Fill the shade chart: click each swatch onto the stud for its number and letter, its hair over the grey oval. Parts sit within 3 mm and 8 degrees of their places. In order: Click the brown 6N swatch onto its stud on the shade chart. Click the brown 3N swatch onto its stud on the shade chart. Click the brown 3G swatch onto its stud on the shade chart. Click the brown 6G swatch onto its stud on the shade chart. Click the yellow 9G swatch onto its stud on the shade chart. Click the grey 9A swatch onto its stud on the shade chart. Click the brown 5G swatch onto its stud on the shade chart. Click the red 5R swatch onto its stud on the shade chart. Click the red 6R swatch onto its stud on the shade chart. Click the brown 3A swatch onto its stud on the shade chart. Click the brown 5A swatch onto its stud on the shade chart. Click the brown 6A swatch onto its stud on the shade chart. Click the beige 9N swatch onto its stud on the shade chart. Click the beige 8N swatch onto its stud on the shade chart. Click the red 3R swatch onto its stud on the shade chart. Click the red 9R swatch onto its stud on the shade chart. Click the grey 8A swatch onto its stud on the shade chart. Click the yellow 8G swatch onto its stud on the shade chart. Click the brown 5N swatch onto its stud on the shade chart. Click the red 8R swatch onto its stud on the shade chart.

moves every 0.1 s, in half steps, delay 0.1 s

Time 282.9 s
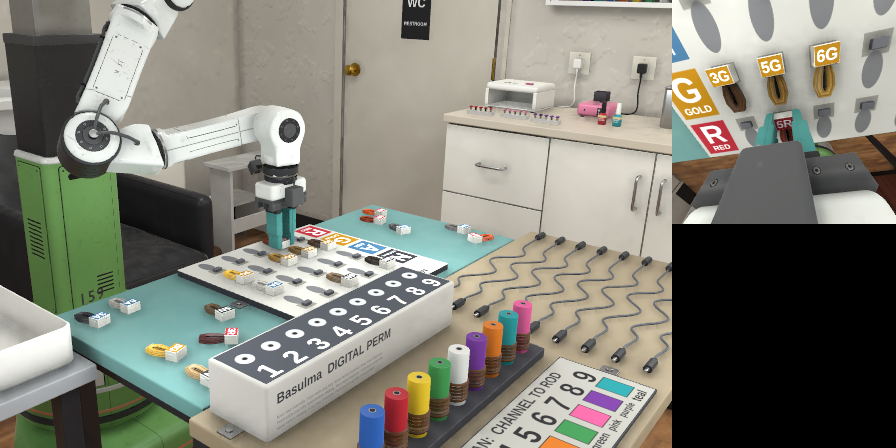C518 R476621580501600500436500423025e396566550

R498528499
R500524500
R500514500
R500502500
R500498500
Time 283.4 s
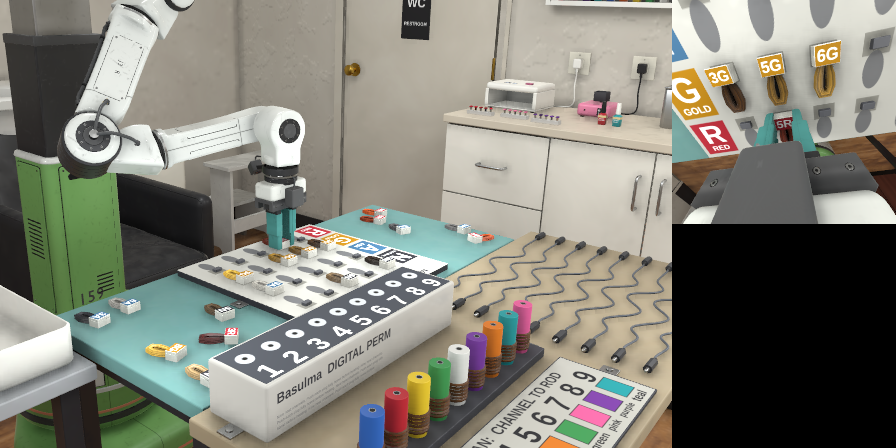C518 R476621580500600500436500423025e396566550

R500498500500500500500
hold
hold
R500498500500500500512
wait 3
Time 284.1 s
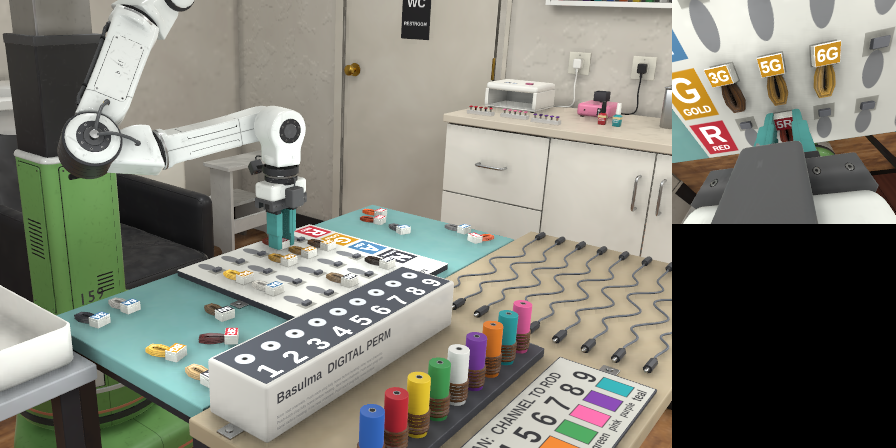C518 R476621580500600500436500423025e396566550

hold
hold
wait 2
R500482500
R503464503
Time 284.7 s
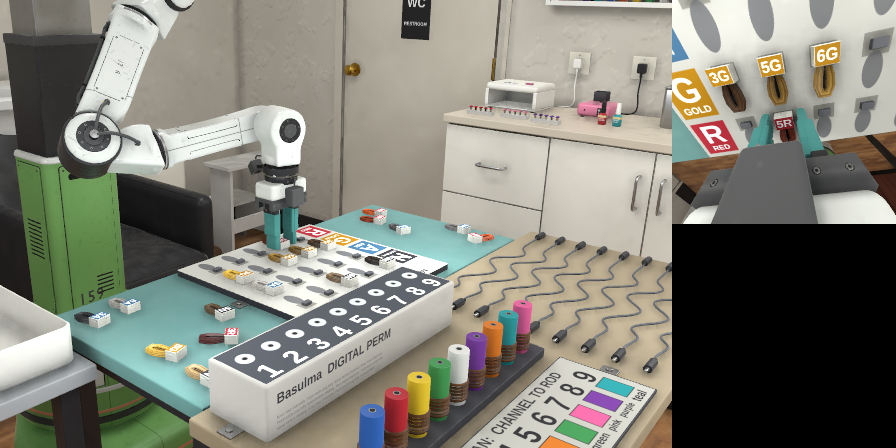C518 R476621580500600500436500423037e396566550

R519454517e531502494
R537456535500498500500e566496478
R558464557500494500500e607484463
R572474572500494500500e636476462
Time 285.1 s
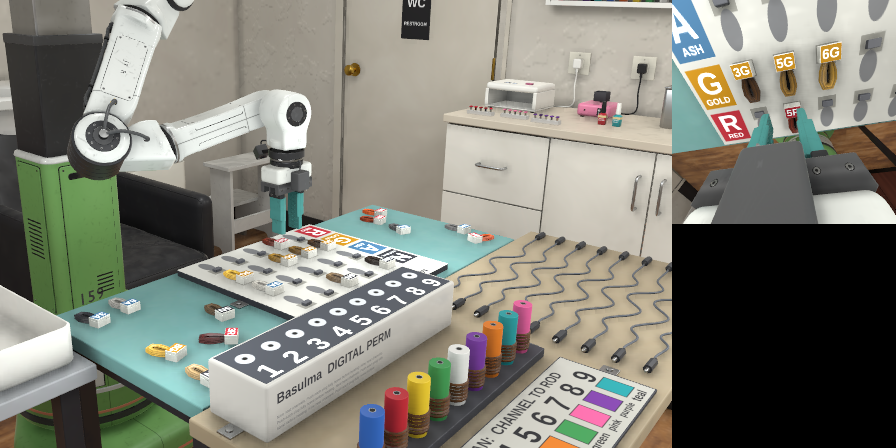C518 R480613583500600500437500423037e403566548

R581482580500494500500e651468471
R583488581500492500500e651464486
R583494581501492498500e639474511
R582500578501492498500e629474524
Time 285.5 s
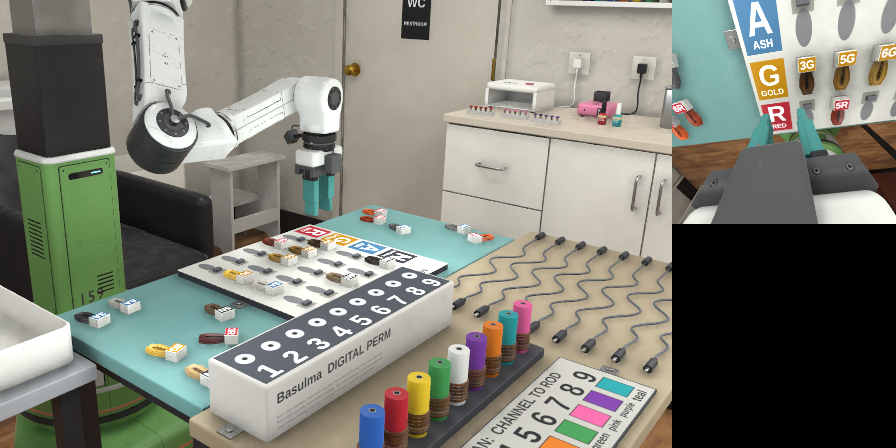C518 R496609599500600499441499419037e434560542

R582506578503492499500e618482539
R584510579502492501500e605492555
R581520580500492500500e591502567
R579528575501492498500e579502570
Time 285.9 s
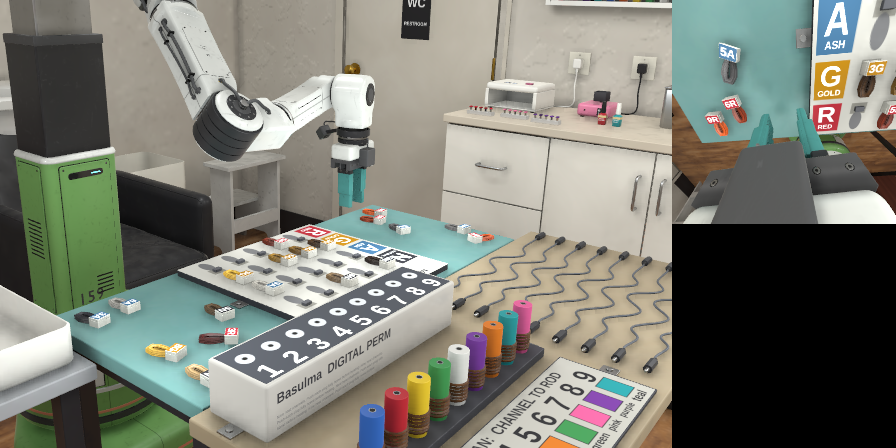C518 R513609616499600500445499416037e459556550

R565538562501494498500e559504560
R548540545501496498500
R527534523
R511522505
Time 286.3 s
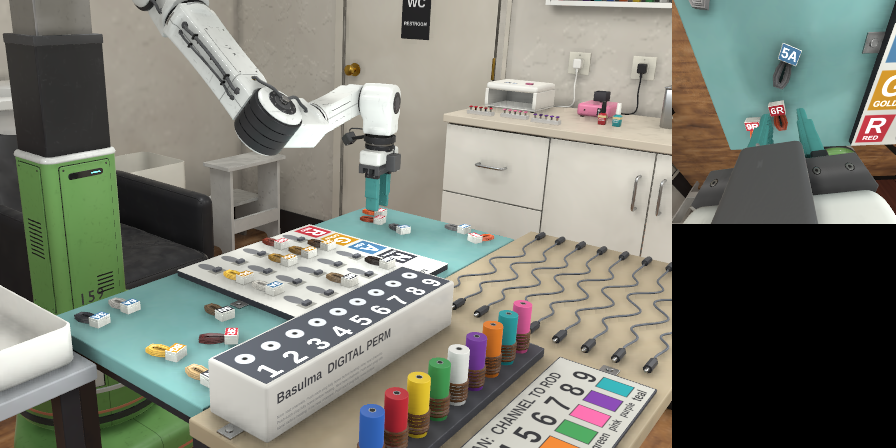C518 R526615628499600500449499414037e473557563

R501510498
hold
R500500500
hold
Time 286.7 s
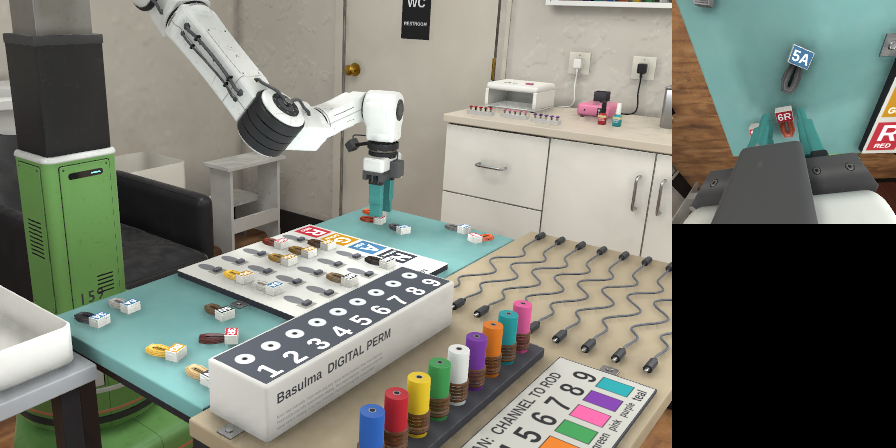C518 R528619630500600500449500414037e473558565

hold
R500504500500502500500
R497510501500504500500
R497518501
R498522499
R500520500
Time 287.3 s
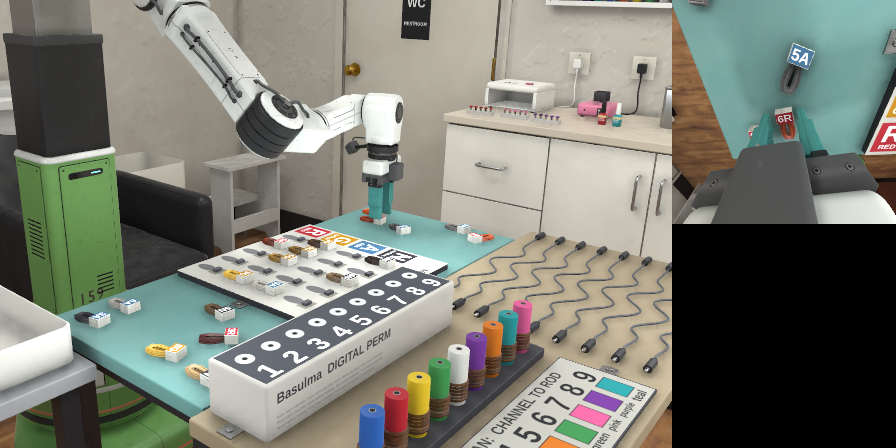C518 R528621630500600500448500415037e472559565

R500512500
hold
hold
R500500500
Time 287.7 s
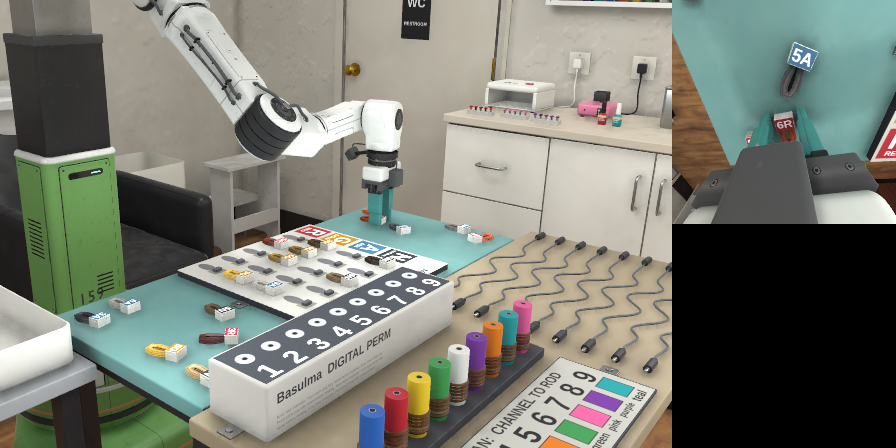C518 R528624630500600500448500415037e472560566

hold
hold
R500500500500500500464
hold
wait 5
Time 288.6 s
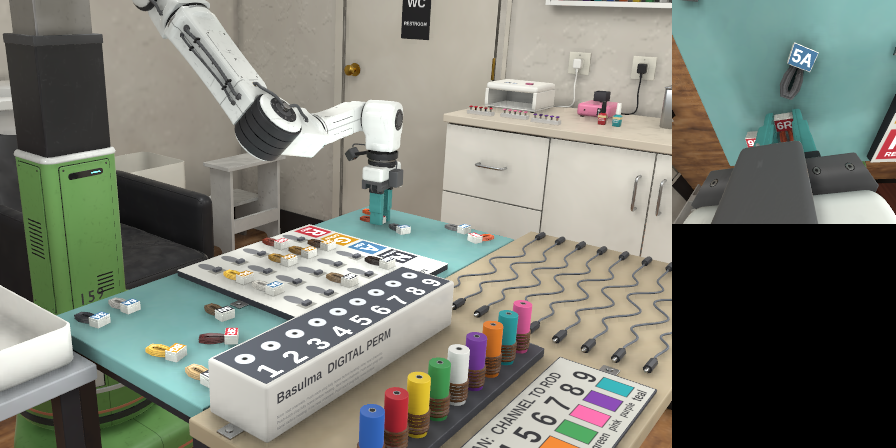C518 R528625630500600500448500415025e472560566

hold
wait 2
R498476499
R497452497e506482485
R484440482500502500500e497480471
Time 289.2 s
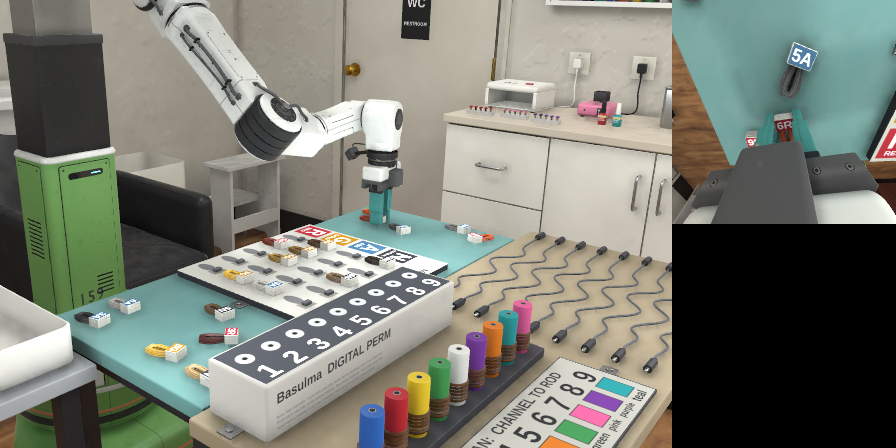C518 R528623630500600500448500415025e472560566

R468444467
R448454449500504500500
R434464435e437496438
R428476428499504502500e425496436
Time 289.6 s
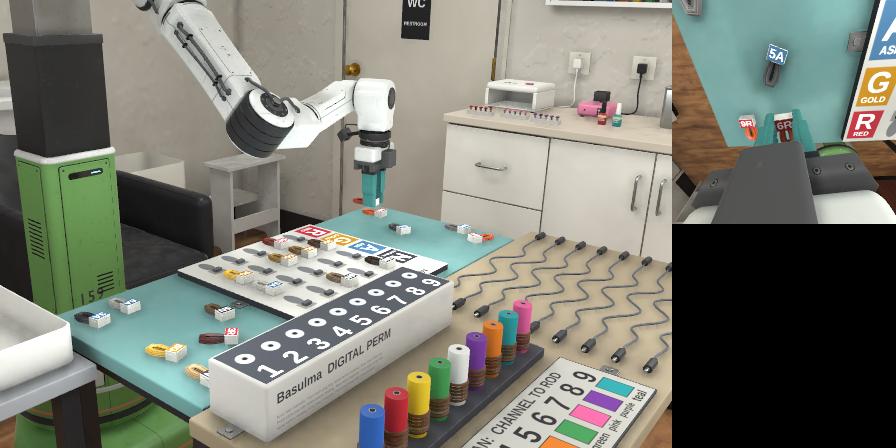C518 R522612624501600500446501416025e467557558

R429486426499506502500e419494440
R428494428499506502500e413494444
R427498427499504502500e410488446
R427500426499504502500e406484449
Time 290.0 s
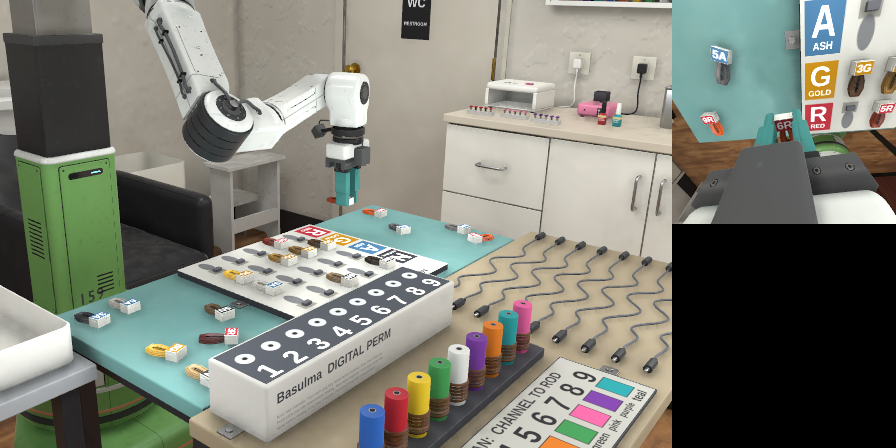C518 R509608611501600500444501417025e450556545

R429500426500506500500e403478452
R428502428500506500500e401472456
R428502428499504502500
R429504426499504502500
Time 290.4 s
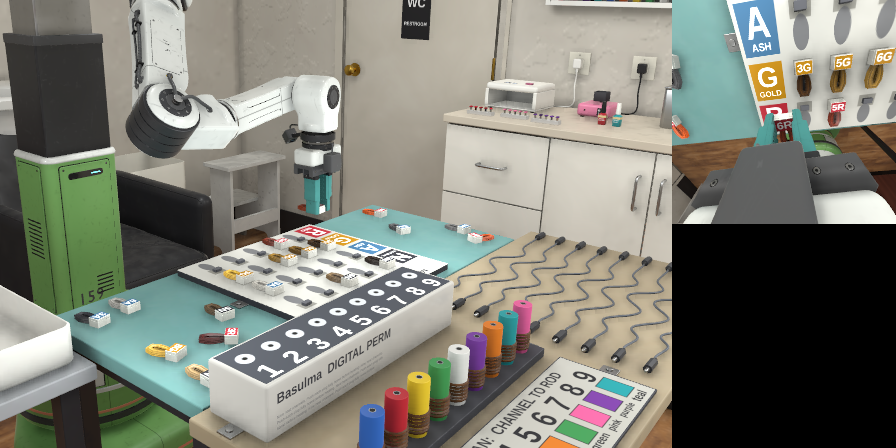C518 R492608594501600500440501420025e429551534

R429510426499506502500
R428518428500506500500
R429526431500504500500
R442532443500504500500
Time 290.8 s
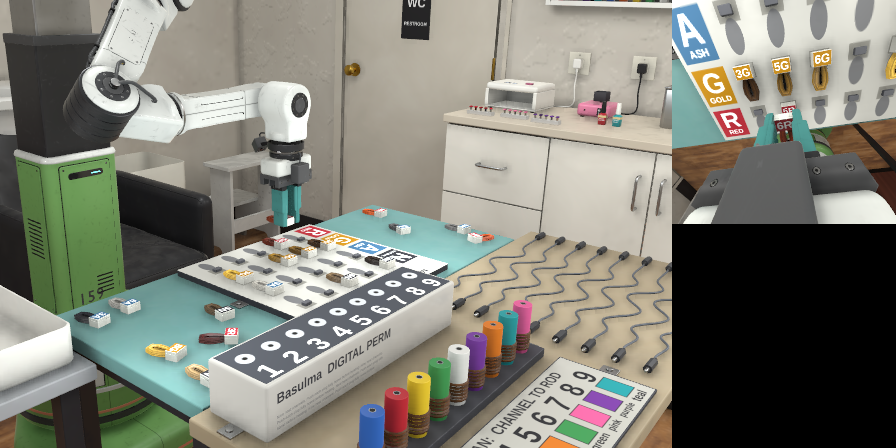C518 R479610580500600500438500422025e407544529

R459536459
R479530478e476490501
R493520491
hold
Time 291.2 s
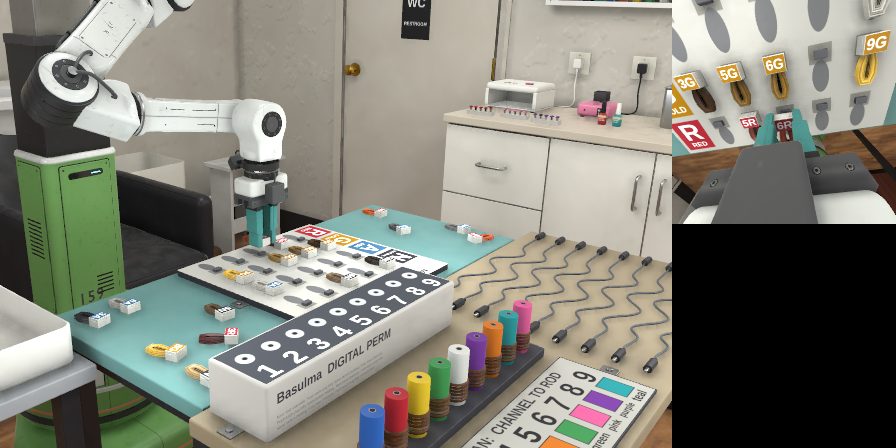C518 R468617569500600500436500423025e394540530

R500502500
hold
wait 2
R502506501
R502514501
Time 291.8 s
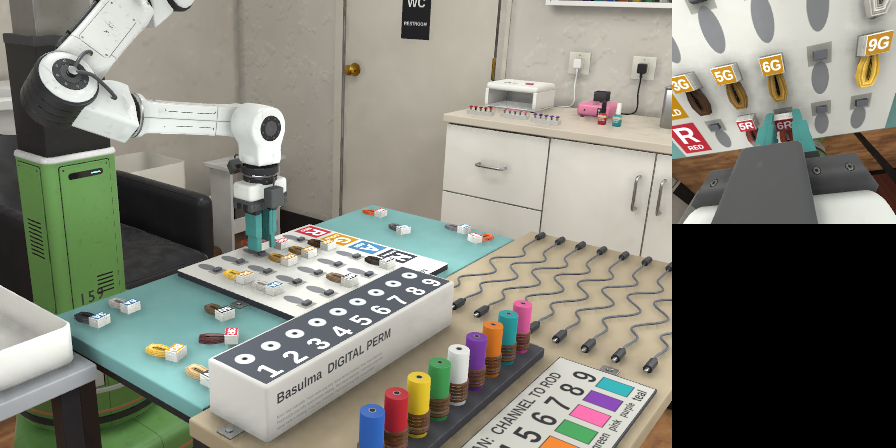C518 R467618569500600500436500423025e394540530

R500514500
R500508500
R500504500
R500502500
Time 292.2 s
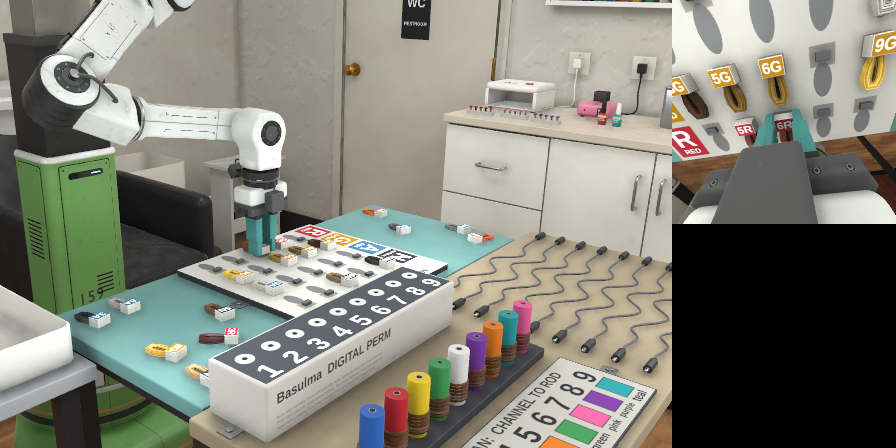C518 R468621569500600500436500423025e394541530

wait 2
R500508500
R500516500
R500522500
R500528500
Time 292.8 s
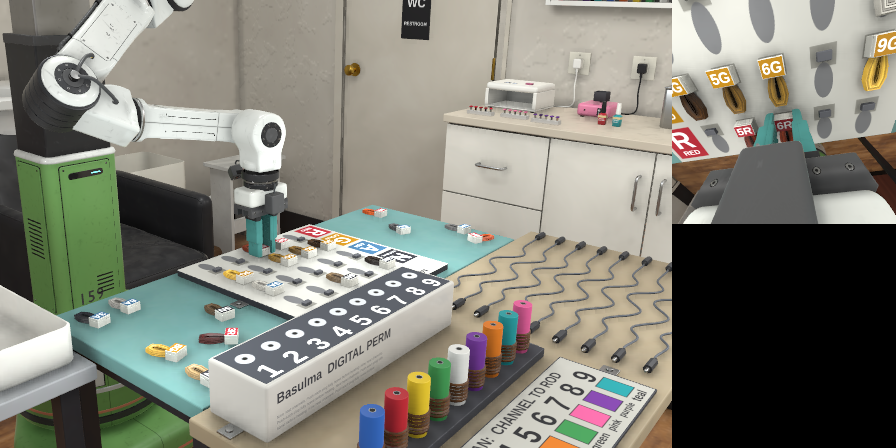C518 R468621569500600500436500423025e394542531

R500528500
R500526500
R500514500
R500502500
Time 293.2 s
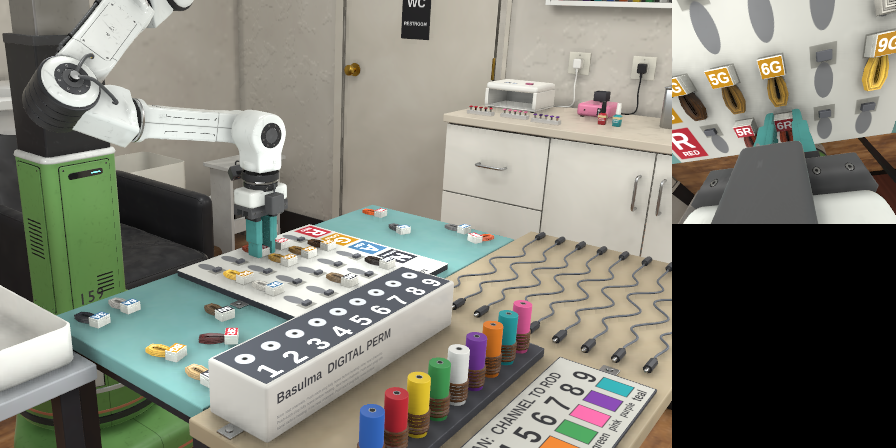C518 R468622569500600500436500423025e394542531

R500498500
hold
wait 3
R500498500498500499512
hold
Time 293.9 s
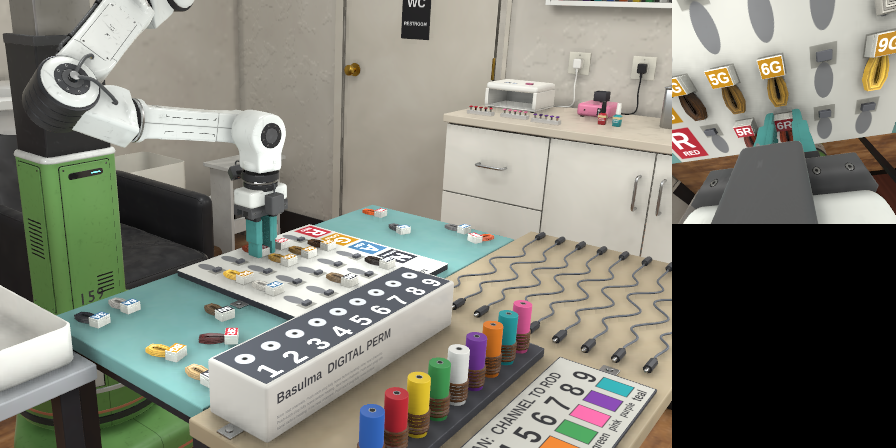C518 R468622569500600501436500423025e394542531

hold
hold
R500500500
hold
hold
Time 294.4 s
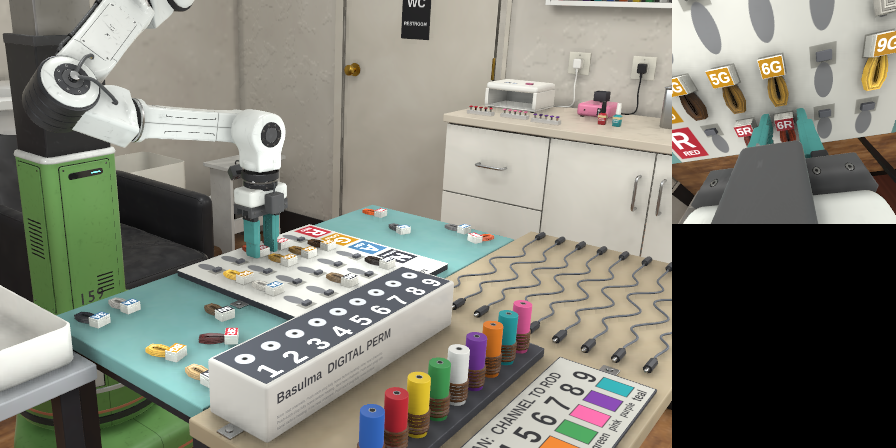C518 R468621569500600500436500423037e394542531

hold
R500482500500500500514
R497462497
R484452480
R470454463500498500500
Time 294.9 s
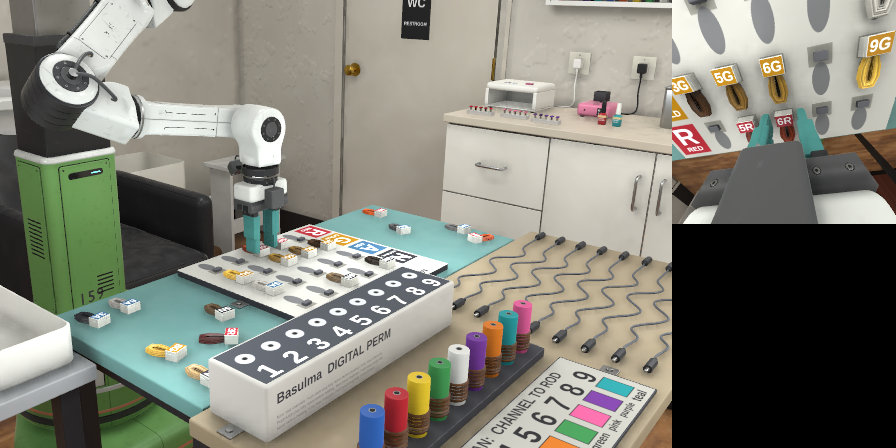C518 R467618569500600500436500423037e393540530

R453460441500496500500
R441470425500494500500
R433482417502494501500e426416505
R433490417502494501500
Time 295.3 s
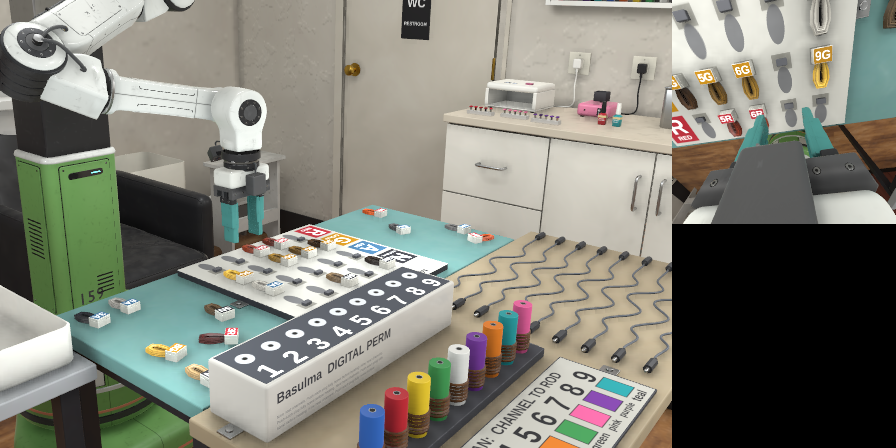C518 R459609557501600500438500422051e381527529

R433494417500494500500
R433498417500494500500
R436500416499494502500
R436500416499494502500e465446516
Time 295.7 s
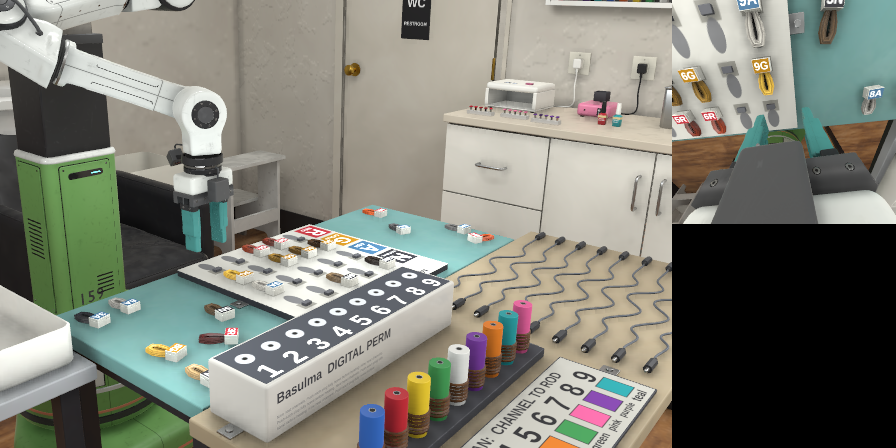C518 R444608540500600501442501419051e367512532

R435498418498494499500e470444515
R433500417498494499500e466470523
R433504417500494500500e464494528
R433510417500494500500
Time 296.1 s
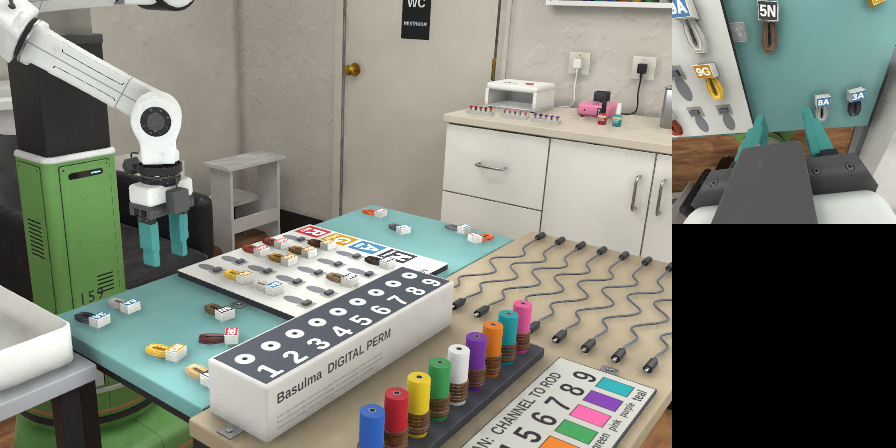C518 R431608522500600500445500416051e360502536

R435520418500492500500
R436530421499494502500e488524512
R448538434499496502500e490542513
R463540454e500538504
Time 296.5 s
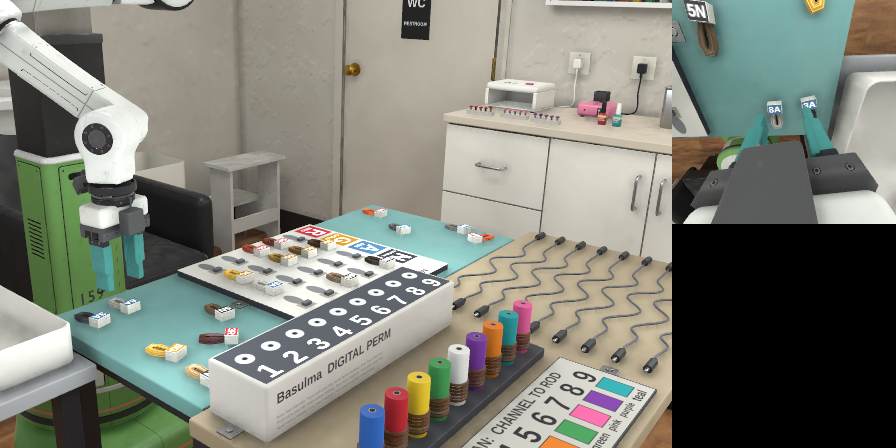C518 R417612505500600500449500414051e356503539

R480532474498498499500
R492522492
R498510499
hold
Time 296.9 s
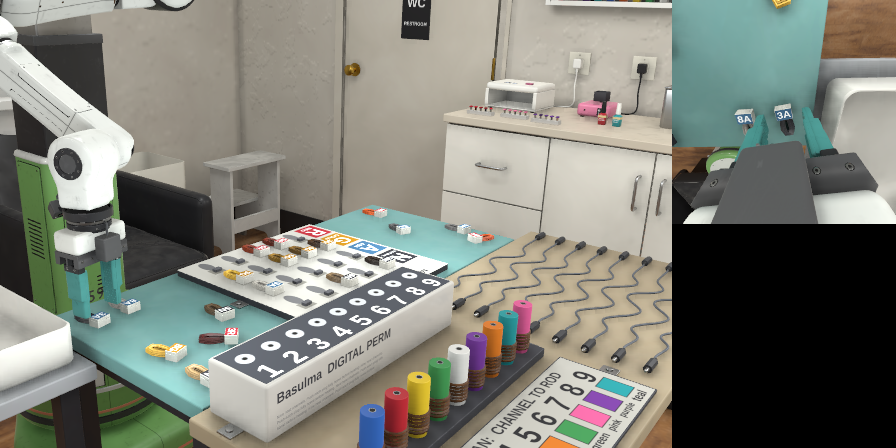C518 R412619498500600500450500413051e356509540

hold
hold
hold
R502516501500498500460e500524504
R502530501500496500460e500548511
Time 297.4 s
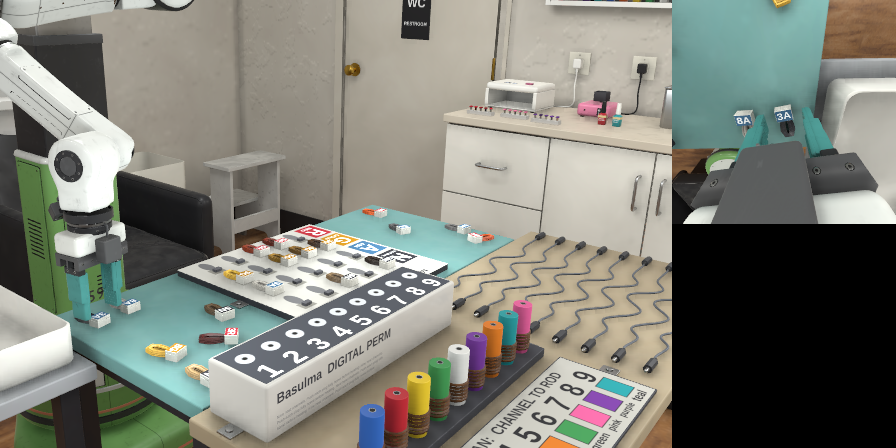C518 R412620498500600500451500413051e356510540

R500526500500496500460e501540509
R498512499e500518504
R500504500500500500460
R500502500500500500463
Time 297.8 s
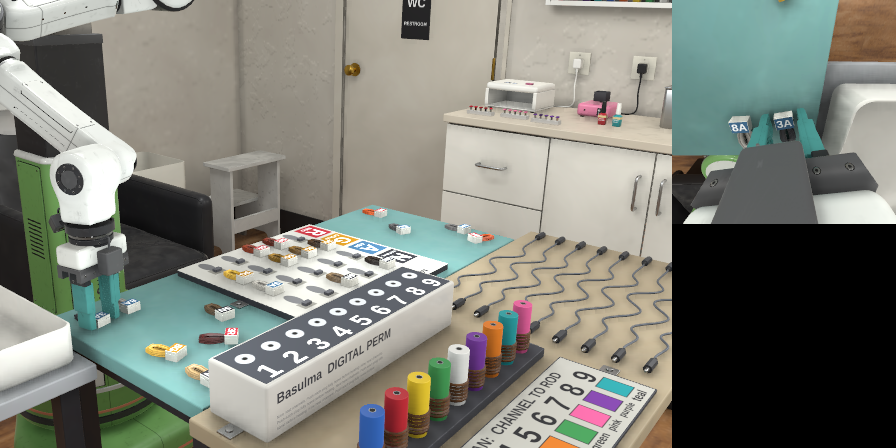C518 R412624498500600500452500412033e356517542

hold
hold
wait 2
R501476503
R505454504
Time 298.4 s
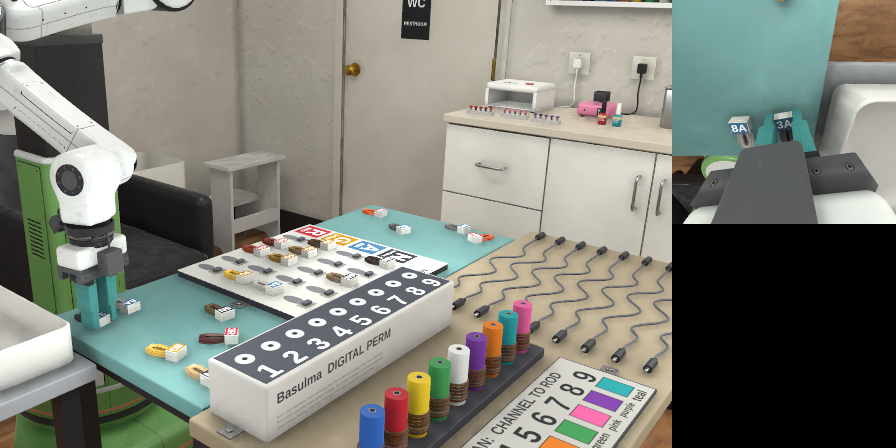C518 R412624498500600500452500412025e356517542

R519440512500502500500
R538442527
R562450544502504501500
R579462553e522492479
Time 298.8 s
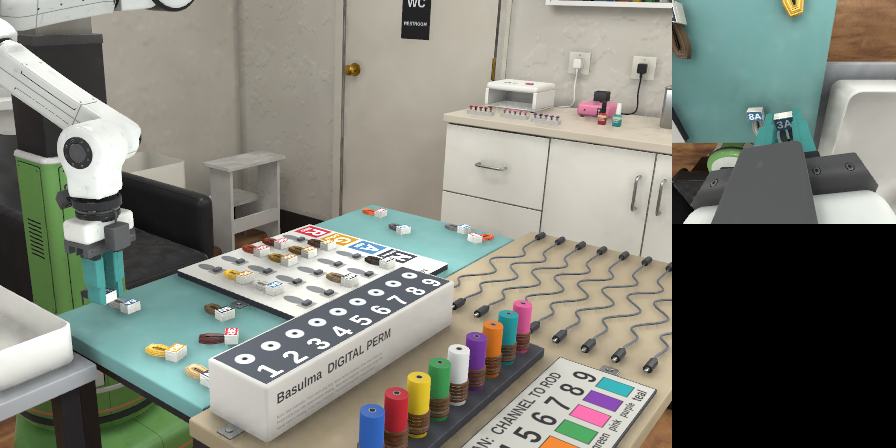C518 R416614501500600500452500413025e354511542

R586476558500504500500e530508476
R588486559500504500500e535518474
R587494561500506500500e542530472
R588498559500506500500e549534471
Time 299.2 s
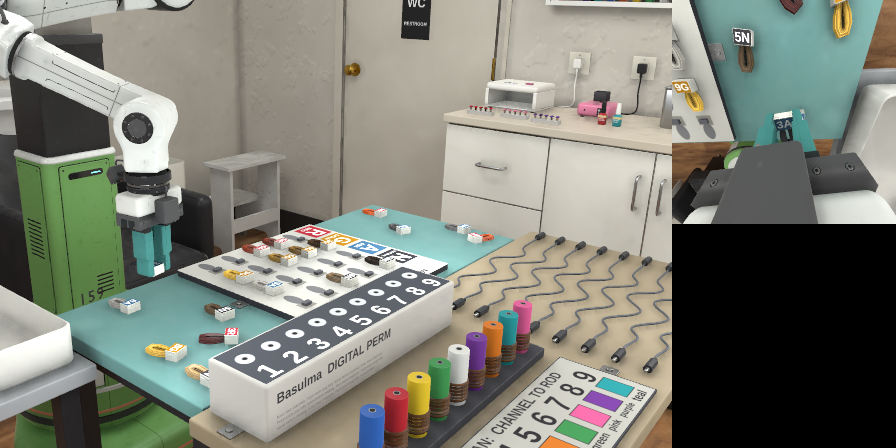C518 R433608513500600500449500414025e360512537

R588500559500504500500e554536471
R588500559501504498500e562538472
R587500561501506498500e566540474
R587500561
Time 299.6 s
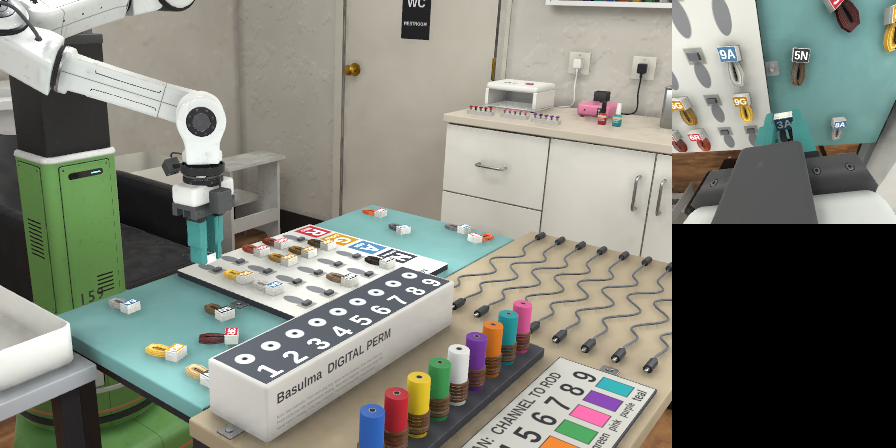C518 R452608526500600500446500416025e371519531

R587500561500504500500
R588500559500504500500
R586500558500506500500
R586500558500506500500e592534487
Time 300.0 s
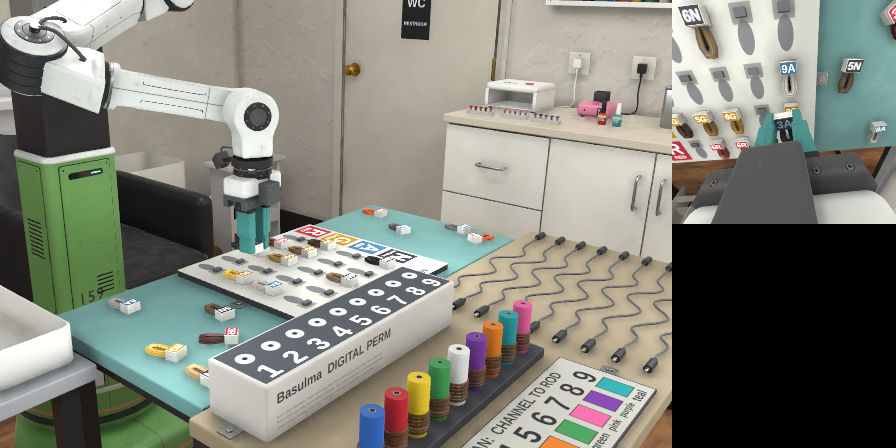C518 R468608537500600500443500418025e388528526

R585498560500504500500e595528491
R587500561501504498500e599528497
R587504561501506498500
R586510558
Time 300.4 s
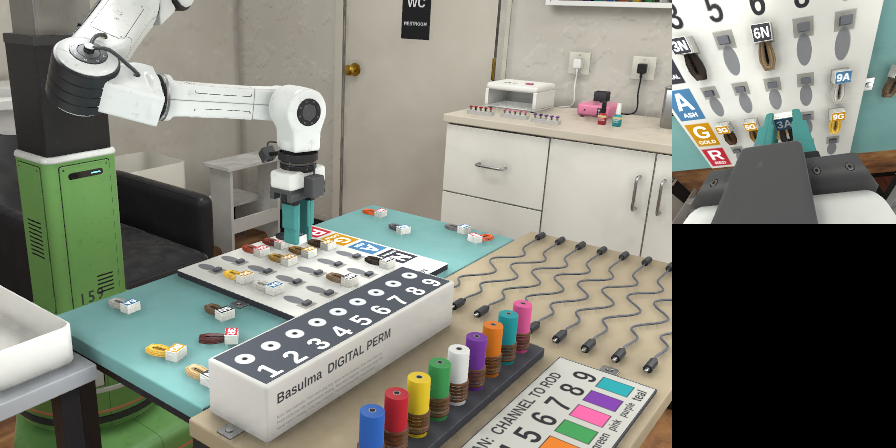C518 R488608551500600500440500420025e408535524

R585518560500504500500
R582526557500504500500
R569534547500504500500e579526525
R551536535
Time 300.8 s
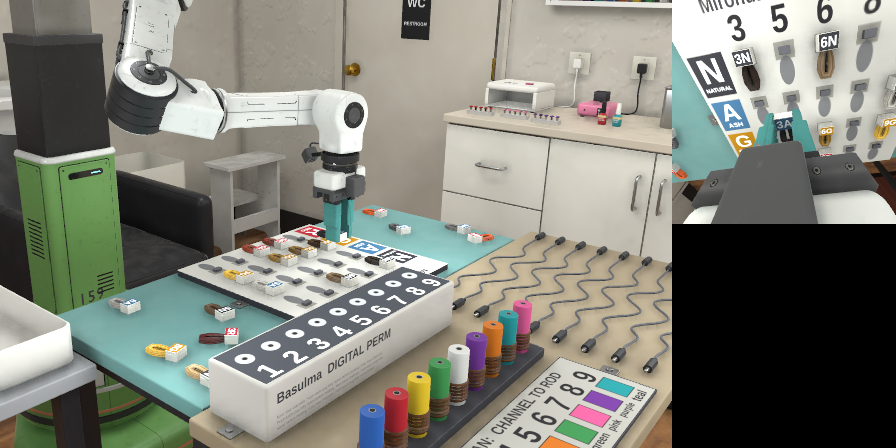C518 R506611563500600500437500422025e429542528

R527530518
R508520506
R500510500
hold
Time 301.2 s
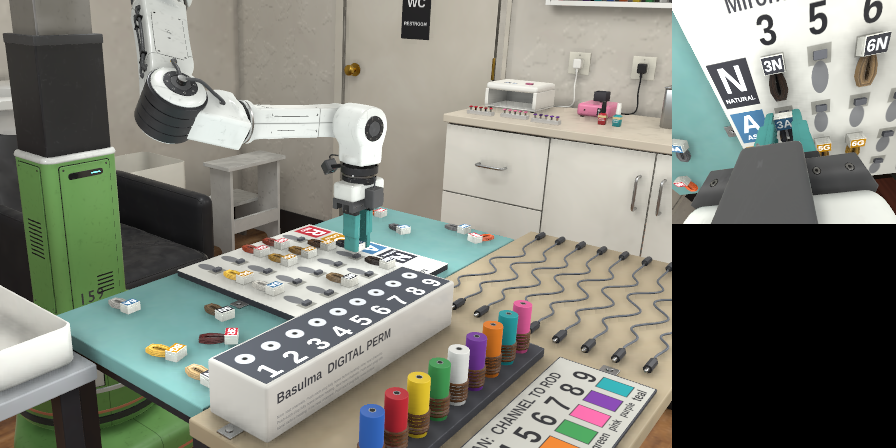C518 R513617568500600500437500423025e436546532

hold
hold
R498506499
R498512499500502500500
R499514502
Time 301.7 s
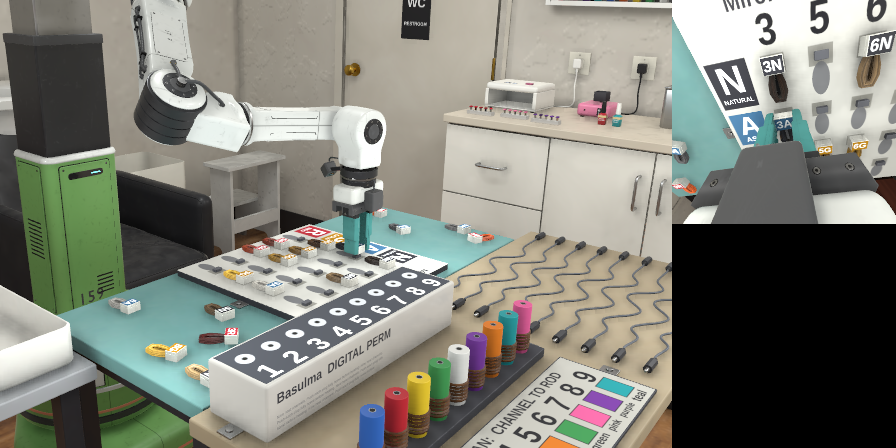C518 R513619568500600500436500423025e436546532

R500510500
hold
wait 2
R500508500
R500516500
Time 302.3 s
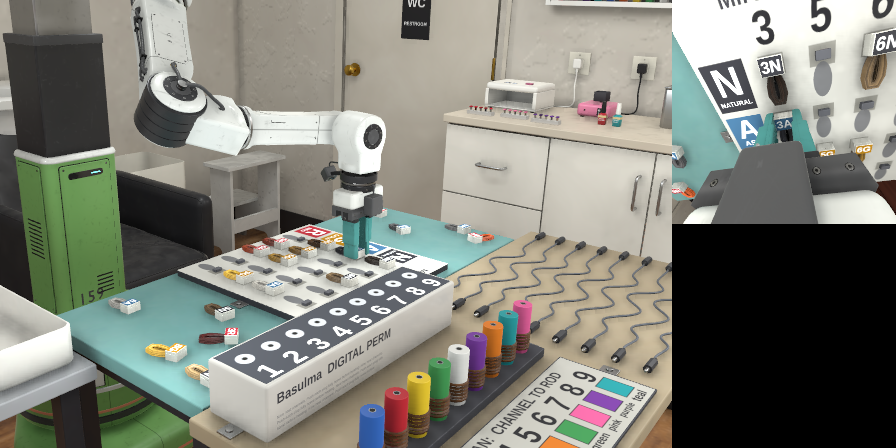C518 R513621568500600500436500423025e436547533

R500522500
R500528500
hold
hold
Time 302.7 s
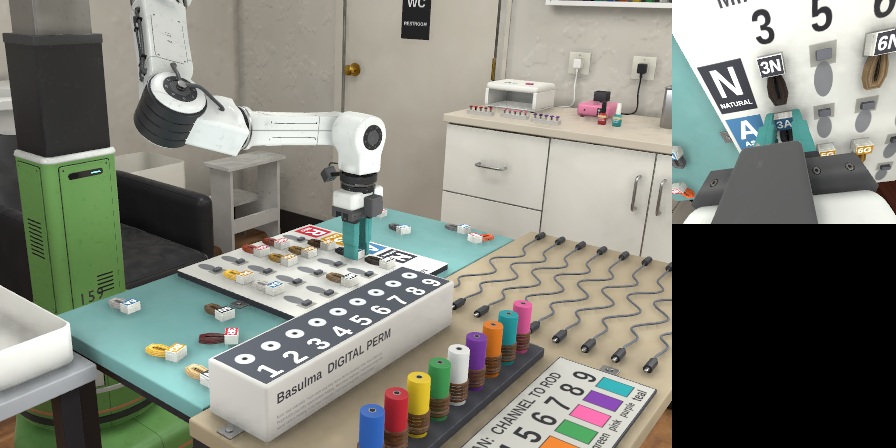C518 R513621568500600500436500423025e436548533

R500514500
R500502500
R500498500
hold
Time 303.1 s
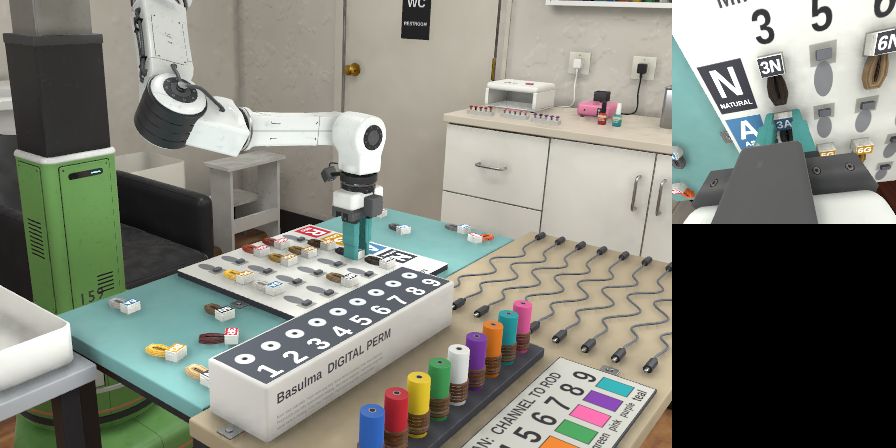C518 R513621568500600500436500423025e436548533

hold
R500498500500500500512
hold
hold
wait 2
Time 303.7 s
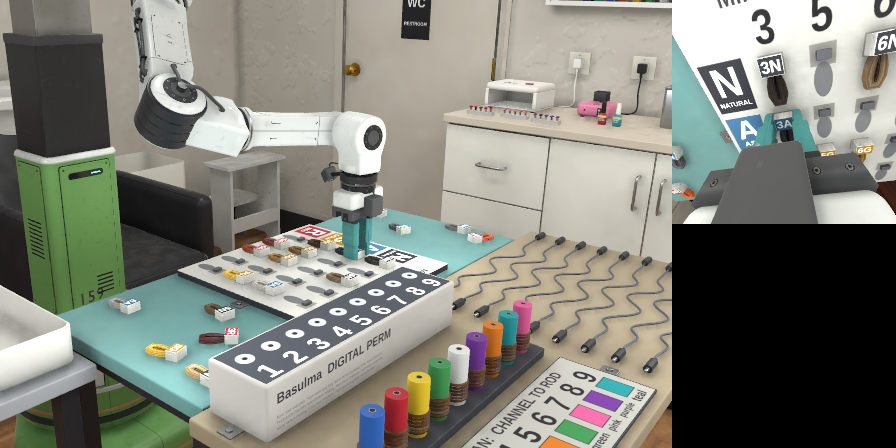C518 R513621568500600500436500423031e436548533

hold
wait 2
R500482500500500500514e503488493
R503466503e505482489
R512456518500502500500e518484494
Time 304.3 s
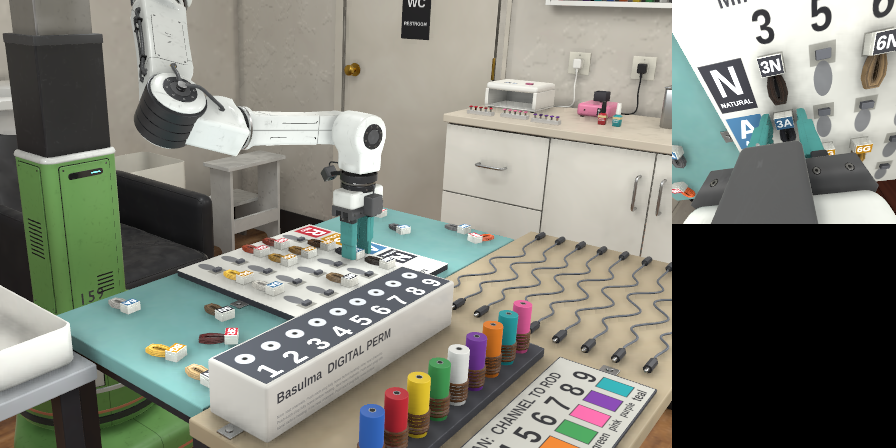C518 R513620568500600500436500423037e436547533

R522458540500508500500e534494506
R536464563500514500500e554506521
R546472581500518500500e568514533
R550482587500520500500e575518543
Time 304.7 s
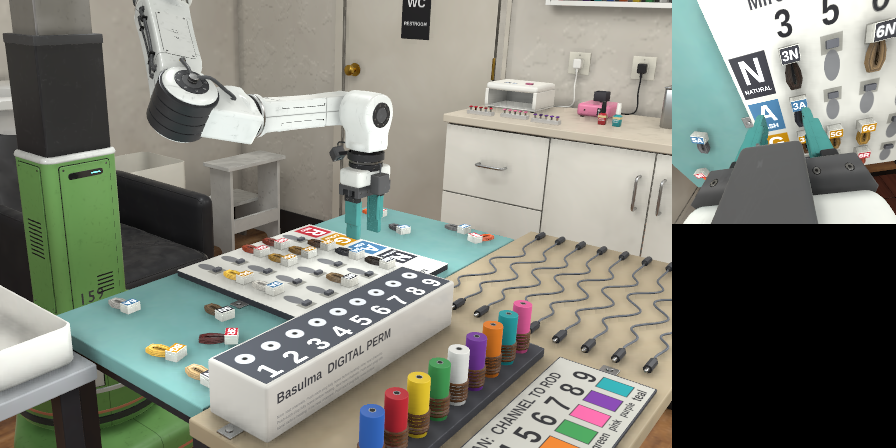C518 R517612575500600500432500427051e443546534

R550492587500522500500e573518548
R550502587500522500500e572520555
R552508587500522500500e570520560
R550518587500522500500e566520565
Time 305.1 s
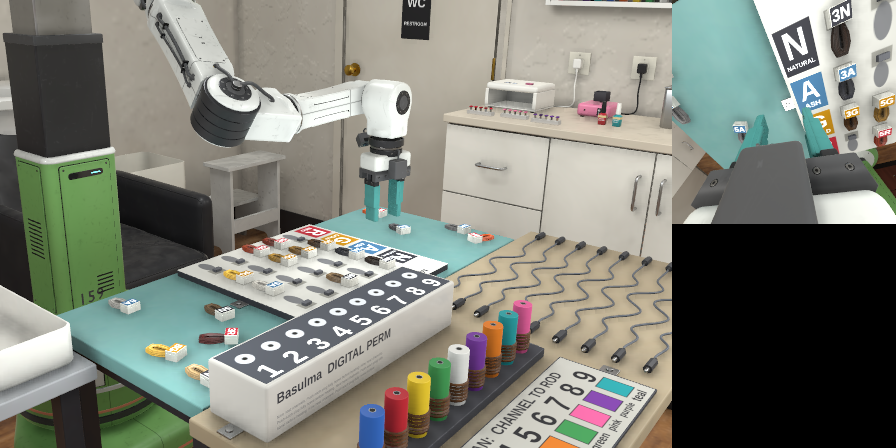C518 R528609593499600500421500438051e458549544

R549526584501520498500e559518566
R540534569501516498500e545516558
R529536549501510498500
R515530526
